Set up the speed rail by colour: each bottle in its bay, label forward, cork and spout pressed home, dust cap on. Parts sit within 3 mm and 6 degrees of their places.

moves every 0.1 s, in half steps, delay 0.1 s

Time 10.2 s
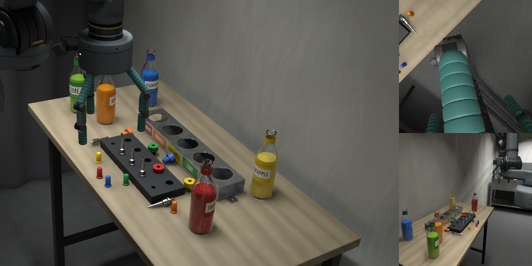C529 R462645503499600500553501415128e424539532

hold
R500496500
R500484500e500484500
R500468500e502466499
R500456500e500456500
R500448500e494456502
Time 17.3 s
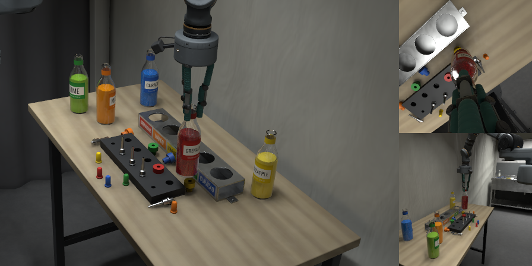C529 R504661566500600500548499412026e466542562

R473482601502568499500
R473488601502566499500
R471492603500568500500
R471496601500568500500
R471498603502568499500
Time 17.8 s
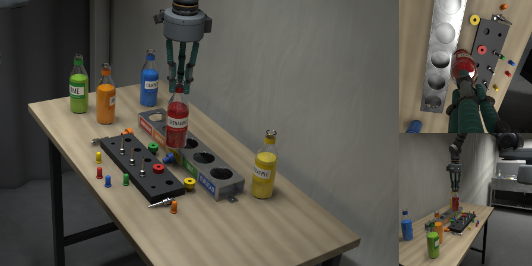C529 R496659595500600499484499401026e457543582

R471502601504568499500
R471504601502568499500
R471506601502566499500
R471508601502564499500
R472506599502558499500
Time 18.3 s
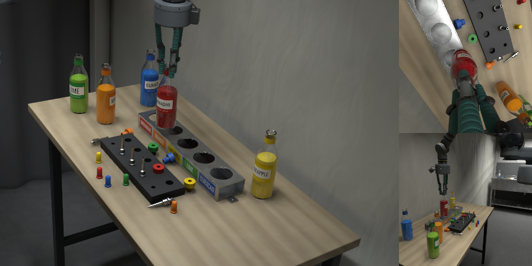C529 R488661623499600500428499430026e449550599

R475504589501548497500
R482504569501532497500
R487502546502520499500
R494498521
hold
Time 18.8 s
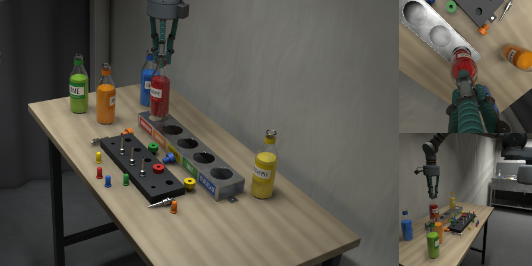C529 R483662640500600500412500453026e445556609

R499496498
R499496498500502500500
hold
hold
R501504496
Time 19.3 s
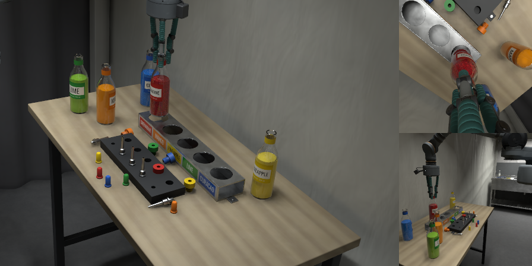C529 R483662640500600500412500453026e445556609

R500510494501500502500
R501514496
R502516499
R500522500
R498524501
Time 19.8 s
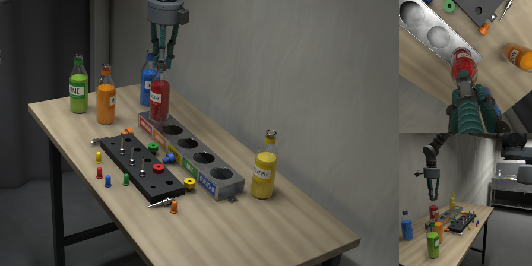C529 R484668639499600500411499453026e447559609

R498524501
R499522498
R499520498
R500518500
R500512500
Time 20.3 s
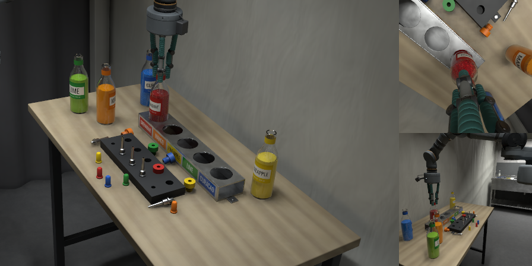C529 R484675639499600500412499453026e448564610

R498506501
R500502500
R500502500
R499502498
hold
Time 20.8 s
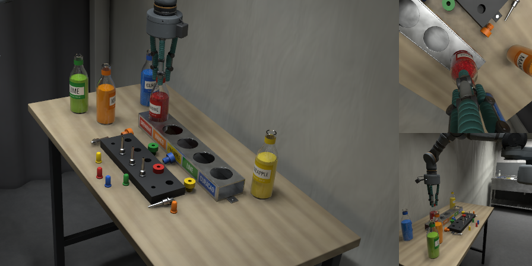C529 R484676639499600500411499453025e448565610

hold
R500498500
hold
hold
hold
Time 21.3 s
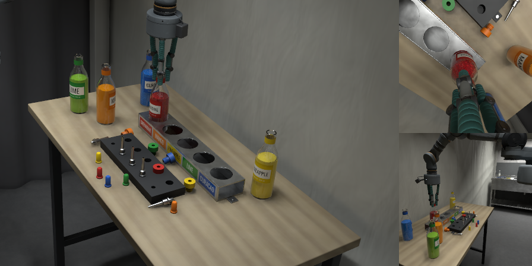C529 R484676639499600500412499453025e448565610

R500496500
hold
hold
hold
R500496500500500500519
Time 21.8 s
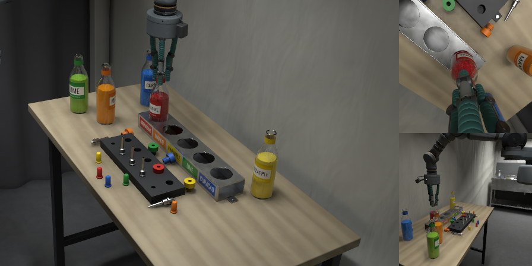C529 R484676639499600500412499453025e448565610

R500500500
hold
R497502499
hold
hold
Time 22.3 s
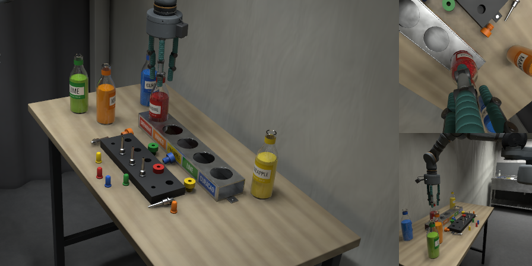C529 R483676639499600500412499453045e448565610

hold
R500492500
R500480500
R497458505500498500500
R496436514502494499503
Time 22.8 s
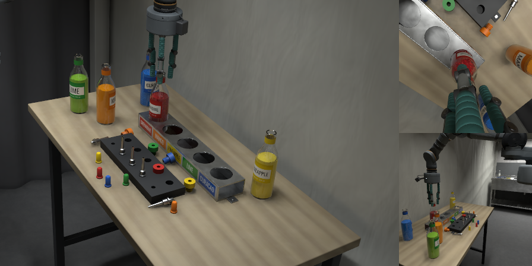C529 R483671639499600500412499453045e447561610

R490430535503486495500
R480438557503476491500
R472460578503470491500
R469484589505468490500
R470502593507466489500
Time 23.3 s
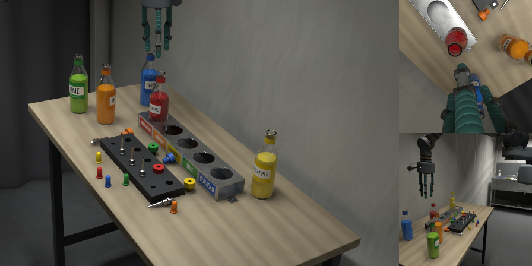C529 R477658656506600505425508434048e438555616

R474510592509466489500
R475516587511466488500
R478520584512466490500
R485522567510470493500
R497524543508478493500
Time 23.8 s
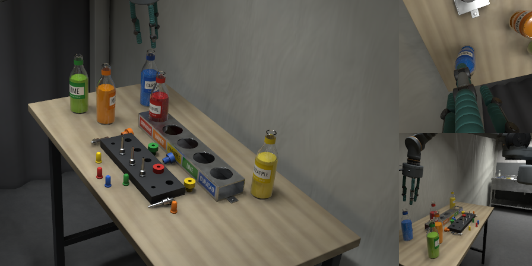C529 R471662679512598516451520415048e432563624

R503516522505488496500
R502506508
hold
hold
R501518502
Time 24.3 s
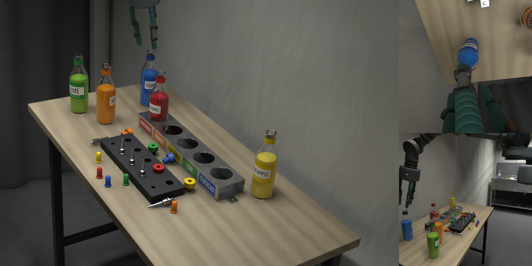C529 R471664682513597519456523413048e432565625

R502536506
R505546509
R507546510
R506538506
R504526505
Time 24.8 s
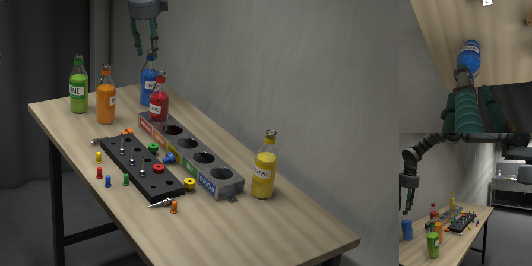C529 R472675684512597519455522413048e434576627

R501516504500500500500
R501508502
hold
R502500499
hold
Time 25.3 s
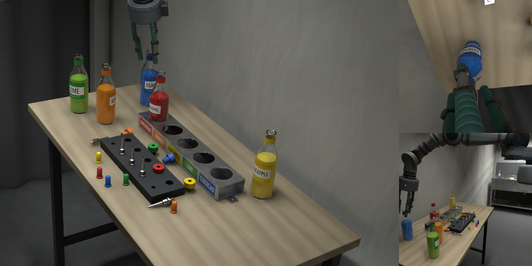C529 R473678684512597519455522413048e434579627

R500500500500500500486
hold
hold
hold
R499500498500500500496
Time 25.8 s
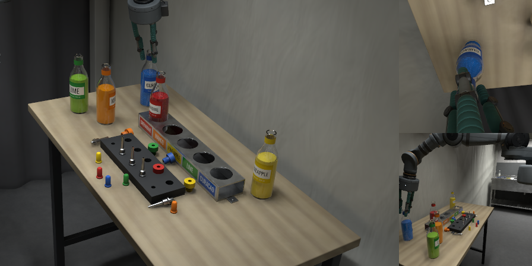C529 R473678684512597519455522413034e434579627

R496500493499500503500
R491498486495500504500
R490500482493500504500
R491500484493500504500
R491500484493500504500
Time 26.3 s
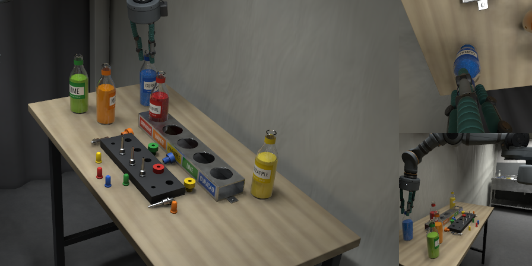C529 R471677681510599514455517412031e434578627

R489500485495500504500
R493500490497500503500
hold
hold
R500502500500500500485
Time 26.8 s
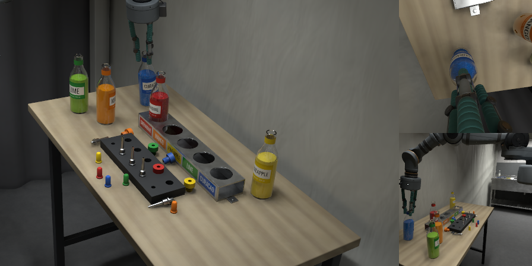C529 R469677679508599512455514412031e434577627

hold
hold
R500500500
hold
hold
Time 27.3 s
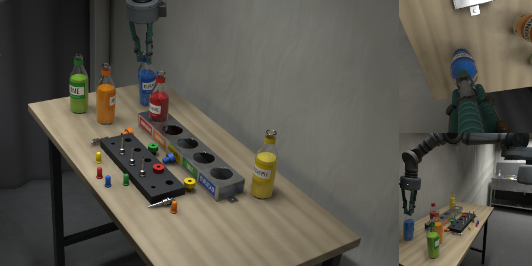C529 R469677679508599512454514412026e434577627

hold
hold
R496482495
R498462486500502500500
R510438472500506500500
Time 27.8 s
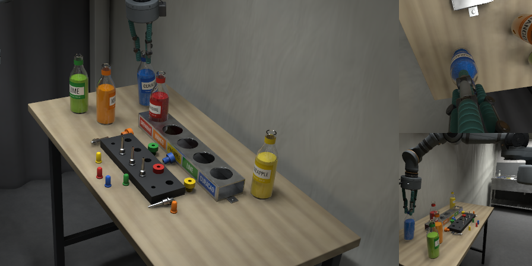C529 R469674677507599512454514412025e434572626

R524426451500512500500
R549436436498522501500
R570458430499530503500
R585478430499536503500
R587490431499542503500
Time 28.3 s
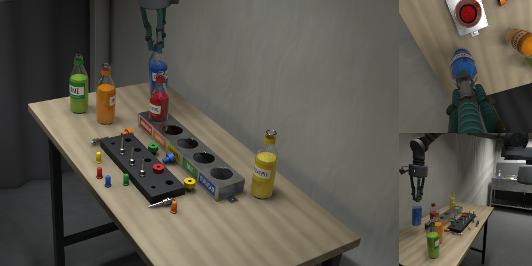C529 R483661661508599508435511425025e442561616

R585496431498544501500
R585498431498544501500
R583498430499544503500
R580498427501544502500
R574498420501544502500
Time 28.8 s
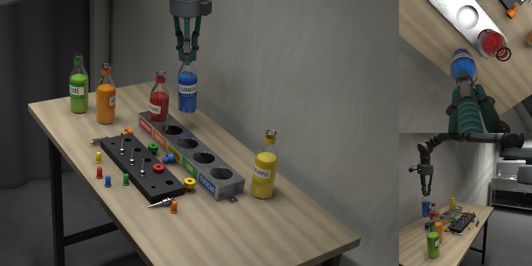C529 R507661641507600502409507459025e457569605

R566498415501544502500
R555498407501544502500
R547498404501542502500
R537498398499544503500
R530498394499544503500
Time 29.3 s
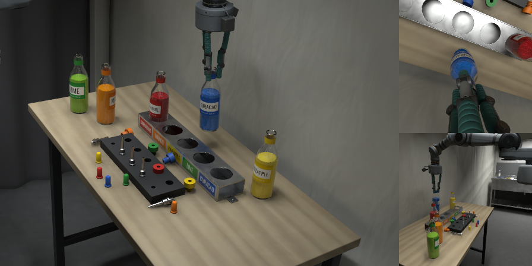C529 R522662615505600500400505500025e467571591

R521498393501544502500
R515498393501544504500e514494445
R513496395499542504500e512498446
R515498393499540503500e516494443
R515500395501536502500e514492439
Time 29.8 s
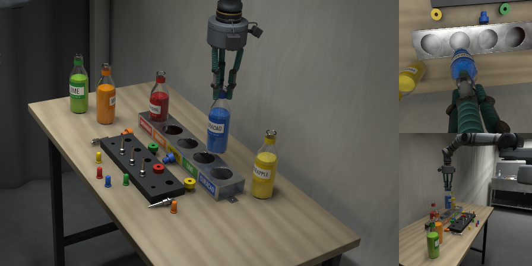C529 R527662586501600499409502541025e472569575

R514498403501528502500
R510496424501520502500
R505498450500512500500
R502498479
hold
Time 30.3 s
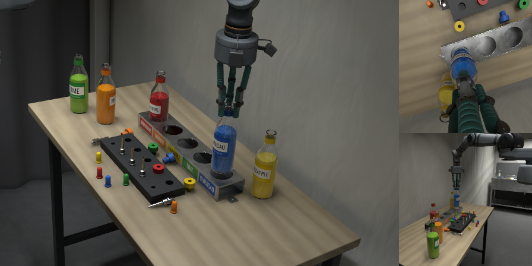C529 R530663568500600500417500556025e474568564

hold
hold
R499504496502506499500
R501510496502512499500
R499516498
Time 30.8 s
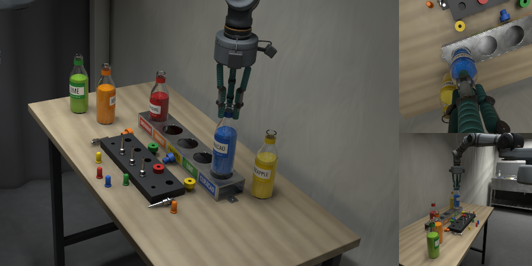C529 R529664568500600500419500559025e474569563

R500518500500502500500
R500522500
R500524500
R500524500
R498524501
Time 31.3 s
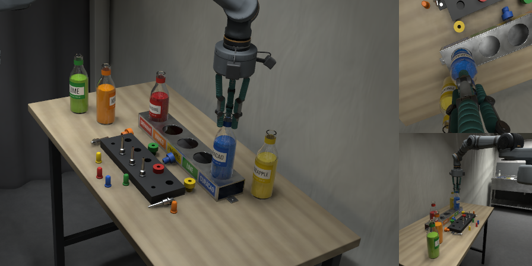C529 R530671568500600500420500560025e475574563

R498520501
R500516500
R500510500
R499508498
R497504499
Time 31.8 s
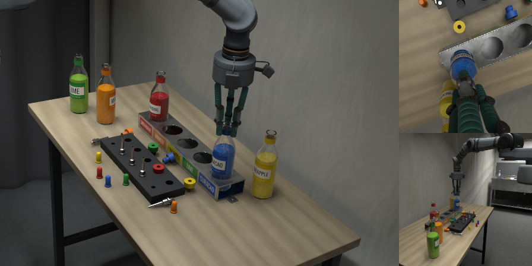C529 R530676568500600500420500560025e476578563

R499502498
R500504500
hold
hold
R500498500
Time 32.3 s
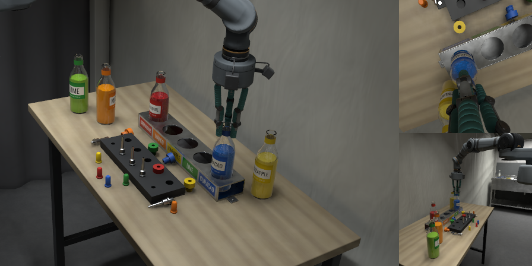C529 R530676568500600500420500560025e476578563

hold
hold
hold
R500496500
hold
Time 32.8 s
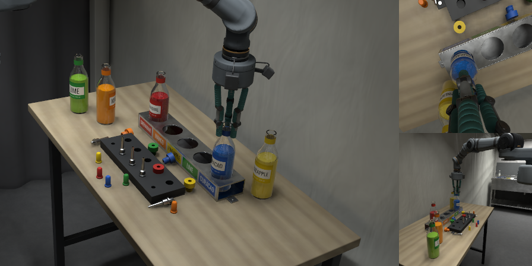C529 R530676568500600500420500560025e476578563

hold
hold
R500500500500500500519
hold
hold
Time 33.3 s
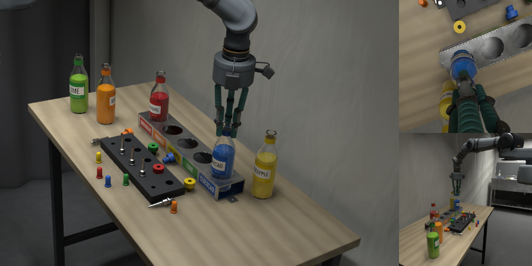C529 R530676568500600500420500560030e476578563

R498500501
hold
hold
R500498500
R500486500
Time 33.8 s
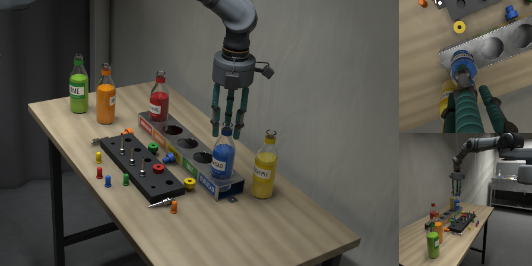C529 R530676568500600500420500560045e476578563

R501468497499498498500
R511442495499490496500
R526426490495480491503
R552434480493462483500
R574454475491446478500
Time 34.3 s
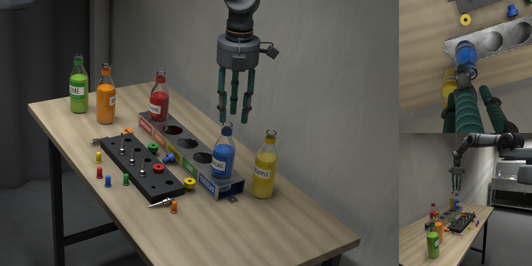C529 R536661566508600498411508545048e475568563

R583490478492442475500
R582518487496442474500
R560530496499452477500
R536526501500464481500
R513514502501480489500
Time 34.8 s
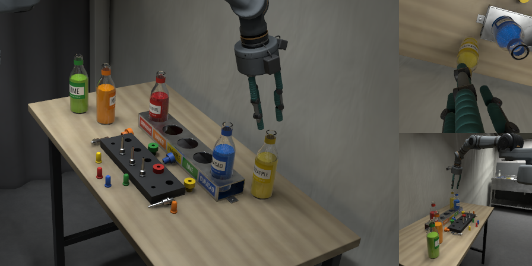C529 R554664563529596504404529499047e477572558

R503504501501494496500
hold
hold
R504518507
R507536510501500502500
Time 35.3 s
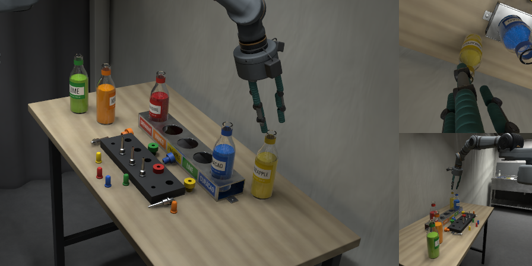C529 R554666563530595505405530496047e477574558

R513546508
R516546503
R511538501
R509526501
R505514503
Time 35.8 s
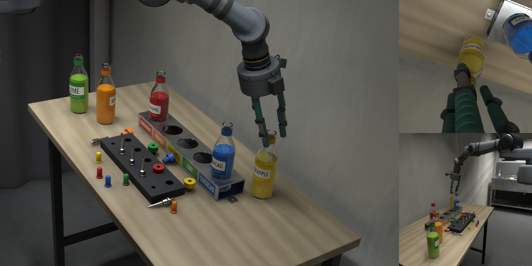C529 R557676565529596505404529496048e481585557

R503506501
R502502499
hold
hold
R500500500500500500486
hold
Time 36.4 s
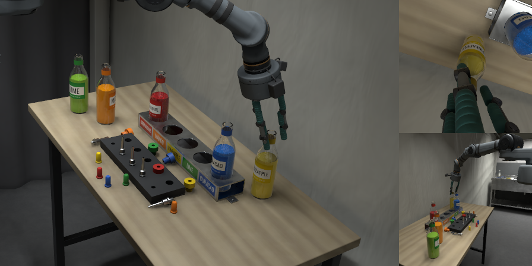C529 R558677565529595505405530496047e481586556

hold
hold
hold
hold
hold
R492500500501500502500
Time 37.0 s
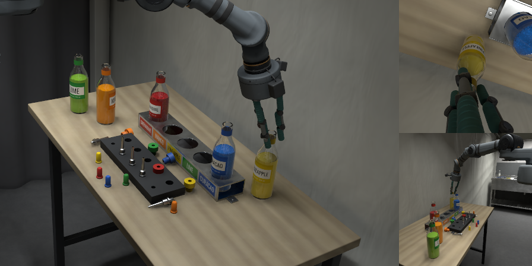C529 R558677565529595505405530496033e481586556

R485498498500500506497
R480498498498500507500
R480500498498500507500
R478502496499500509500
R479502498499500509500
